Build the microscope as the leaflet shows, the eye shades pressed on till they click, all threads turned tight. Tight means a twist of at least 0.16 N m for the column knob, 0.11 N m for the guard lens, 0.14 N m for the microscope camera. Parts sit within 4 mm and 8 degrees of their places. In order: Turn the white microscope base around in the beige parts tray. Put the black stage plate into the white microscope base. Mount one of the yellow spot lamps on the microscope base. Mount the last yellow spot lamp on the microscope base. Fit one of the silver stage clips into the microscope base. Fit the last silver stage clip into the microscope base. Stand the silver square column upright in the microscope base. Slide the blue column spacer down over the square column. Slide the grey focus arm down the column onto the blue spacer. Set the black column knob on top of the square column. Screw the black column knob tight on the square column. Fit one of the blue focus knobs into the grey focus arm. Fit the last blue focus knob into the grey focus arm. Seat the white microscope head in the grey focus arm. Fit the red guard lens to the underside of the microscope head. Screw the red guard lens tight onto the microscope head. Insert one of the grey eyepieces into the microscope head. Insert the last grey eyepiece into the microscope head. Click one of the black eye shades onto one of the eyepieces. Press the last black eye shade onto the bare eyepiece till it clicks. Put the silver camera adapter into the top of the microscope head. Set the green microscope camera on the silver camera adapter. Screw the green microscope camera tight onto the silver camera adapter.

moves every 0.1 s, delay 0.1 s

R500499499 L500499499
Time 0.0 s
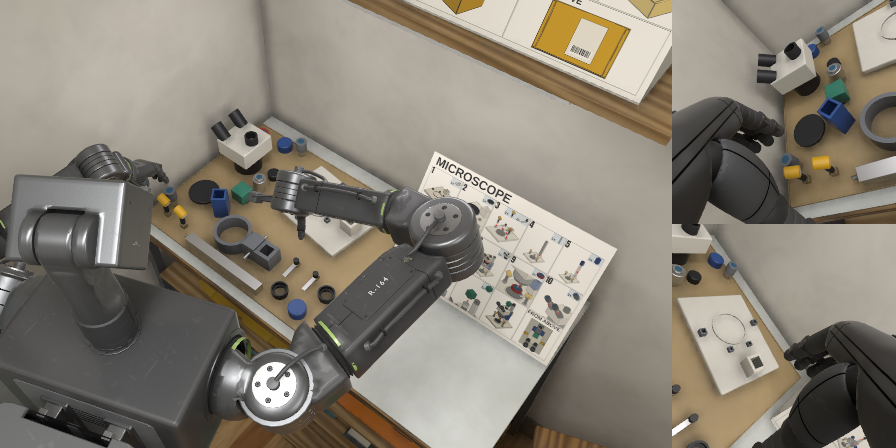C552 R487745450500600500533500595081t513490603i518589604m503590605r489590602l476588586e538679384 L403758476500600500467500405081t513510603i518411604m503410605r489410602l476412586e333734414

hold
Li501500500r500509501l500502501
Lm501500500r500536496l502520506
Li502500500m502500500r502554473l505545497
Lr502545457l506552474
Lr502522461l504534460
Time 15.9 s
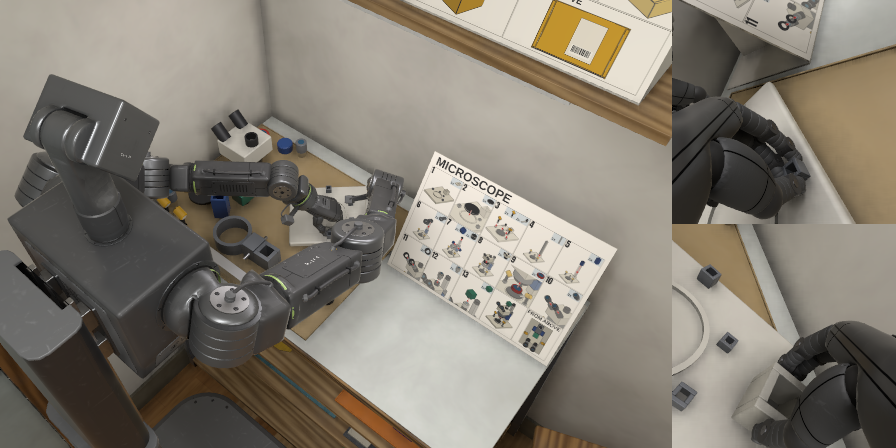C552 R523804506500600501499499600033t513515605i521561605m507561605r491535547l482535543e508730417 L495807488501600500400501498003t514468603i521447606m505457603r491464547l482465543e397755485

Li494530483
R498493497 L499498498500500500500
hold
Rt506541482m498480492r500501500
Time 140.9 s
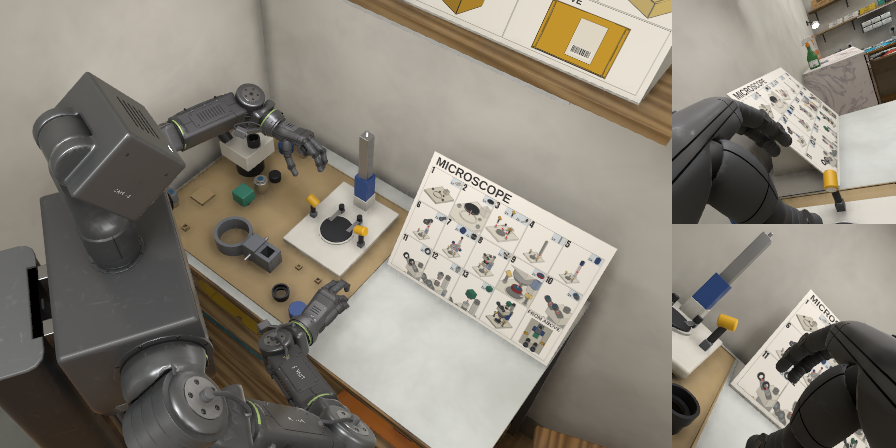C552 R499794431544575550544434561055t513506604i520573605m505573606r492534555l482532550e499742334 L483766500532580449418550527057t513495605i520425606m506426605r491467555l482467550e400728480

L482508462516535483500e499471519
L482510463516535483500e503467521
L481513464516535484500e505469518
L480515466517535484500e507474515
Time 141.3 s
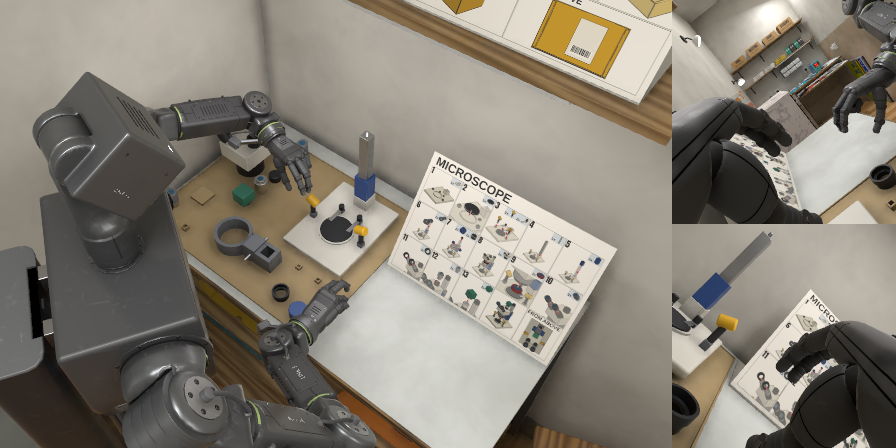C552 R499794431544575550544434561055t513506604i520573605m505573606r492534555l482532550e499742334 L477769488528583453448555565057t513495605i520425606m506426605r491467555l482467550e399719485

L478517468517535484500e506481510
L476520472518535485500e503487506
L474523476518535485500e503490505
L472526482519535486500e502491504
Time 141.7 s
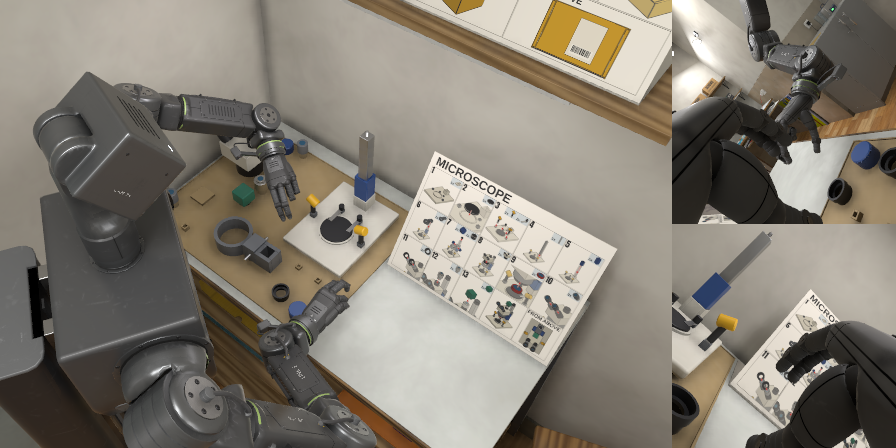C552 R499794431544575550544434561055t513506604i520573605m505573606r492534555l482532550e499742334 L470775478527587459490545589057t513495605i520425606m506426605r491467555l482467550e401711490

L469529489519534487500e500492503
L465532499520534488500
L461534509520533489500
L462532516518529491500
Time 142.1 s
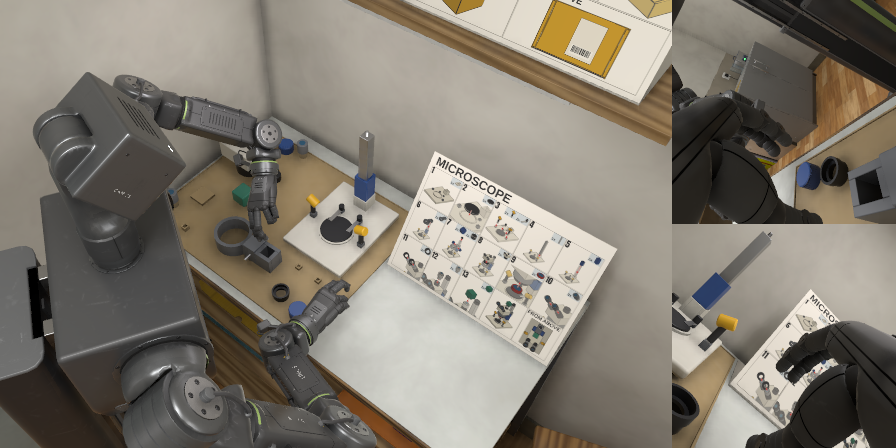C552 R499794431544575550544434561055t513506604i520573605m505573606r492534555l482532550e499742334 L460785474527591468533522592057t513495605i520425606m506426605r491467555l482467550e401708491

L466527519515522493500
L476518515510514496500
L487509508506507498500
hold
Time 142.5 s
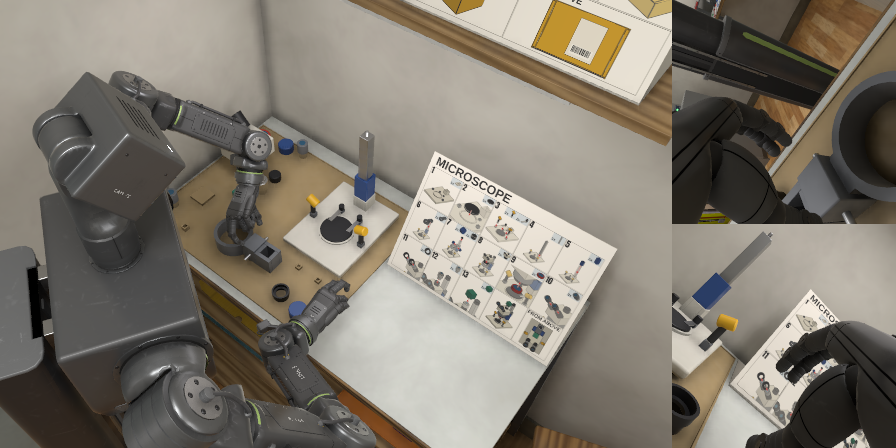C552 R499794431544575550544434561055t513506604i520573605m505573606r492534555l482532550e499742334 L449795480528593477560502580057t513495605i520425606m506426605r491467555l482467550e399706491

hold
L499499499
hold
L502505497
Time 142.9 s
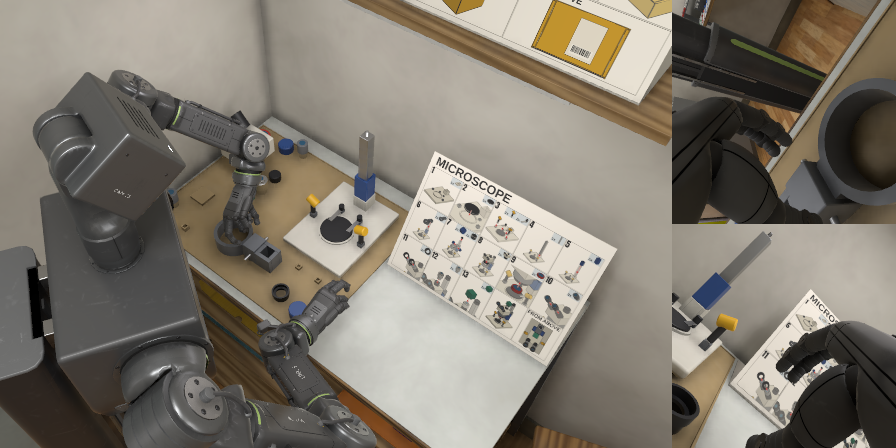C552 R499794431544575550544434561055t513506604i520573605m505573606r492534555l482532550e499742334 L447796481528594479562499579057t513495605i520425606m506426605r491467555l482467550e398706491

L506515494500500501500
L508522492
L507521492
L505515494
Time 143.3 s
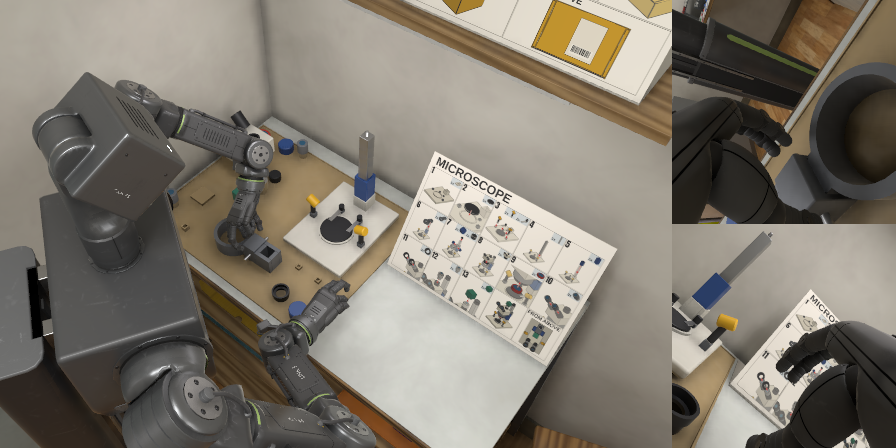C552 R499794431544575550544434561055t513506604i520573605m505573606r492534555l482532550e499742334 L449801480527594478562500579057t513495605i520425606m506426605r491467555l482467550e400711490

hold
hold
L499500499t500501500i500498500m500501500
Lt500496500i500503500m500505500
Lt500497500i500503500
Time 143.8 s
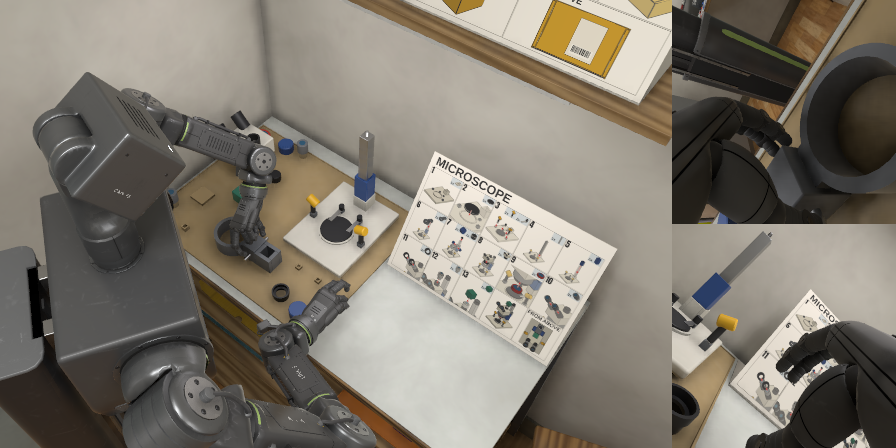C552 R499794431544575550544434561055t513506604i520573605m505573606r492534555l482532550e499742334 L450804479527594479562500579058t513496605i520425606m506426605r491467555l482467550e401715488

Li500502500m500505500
Lt500497500i500503500m500505500
Lt500497500m500505500
Lt500497500m500505500
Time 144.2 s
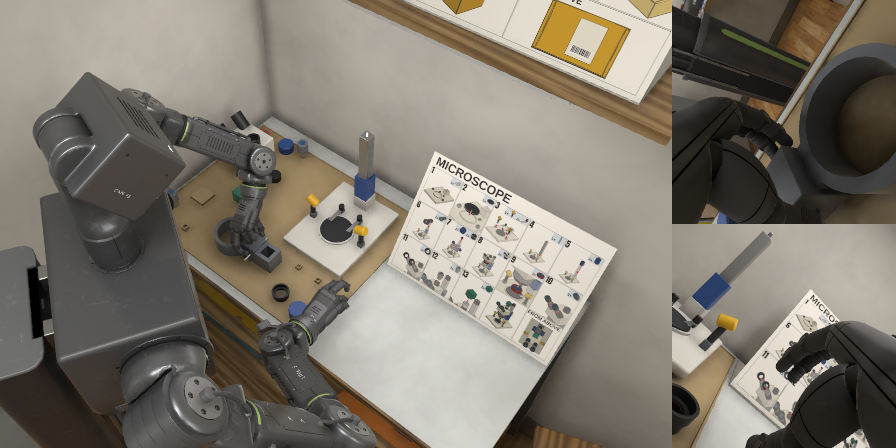C552 R499794431544575550544434561055t513506604i520573605m505573606r492534555l482532550e499742334 L450804479527594479562500579050t513493605i520427606m506432605r491467555l482467550e401715488

Lt500496500i500503500m500503500
Lt500496500i500503500m499500500
Lt500501500i500504500
Li500505500
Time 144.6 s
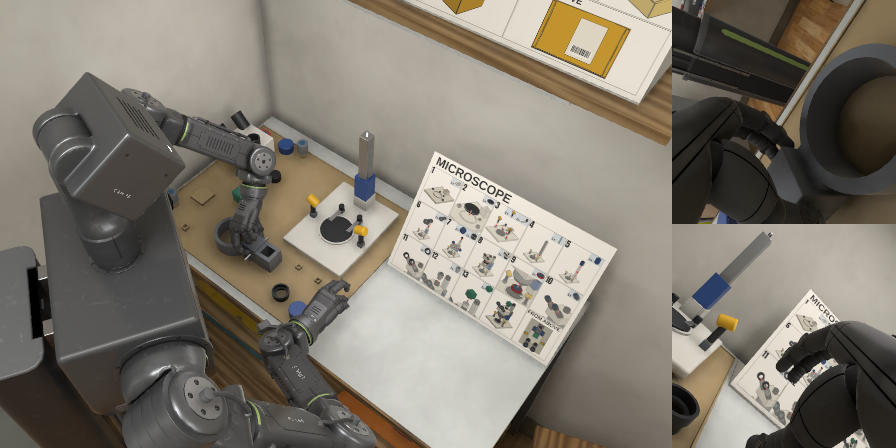C552 R499794431544575550544434561055t513506604i520573605m505573606r492534555l482532550e499742334 L450804479527594479562500579044t513489605i520432606m505434606r491467555l482467550e401715488

Li500505500
Li500506500
Lt500491499i499505499m500505499
Lt501476496i499511498m500511497r500500498l500500498
Lt503464489i498517495m500517494
